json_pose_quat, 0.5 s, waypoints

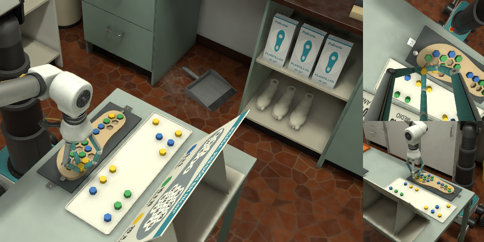R 404 -160 49, 0 0 -100, -2 100 0, 15, tips 0 -12 199, 13 7 199, -12 8 199. Camera 979 -755 1143, -29 61 -74, 86 51 9
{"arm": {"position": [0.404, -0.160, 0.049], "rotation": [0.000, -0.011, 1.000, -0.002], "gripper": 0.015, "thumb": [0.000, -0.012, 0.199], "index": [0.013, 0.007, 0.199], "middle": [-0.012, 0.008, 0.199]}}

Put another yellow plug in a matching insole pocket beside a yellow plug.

{"arm": {"position": [0.391, -0.151, 0.046], "rotation": [-0.001, 0.000, 1.000, -0.001], "gripper": 0.000, "thumb": [0.000, -0.005, 0.197], "index": [0.004, 0.002, 0.196], "middle": [-0.003, 0.002, 0.195]}}
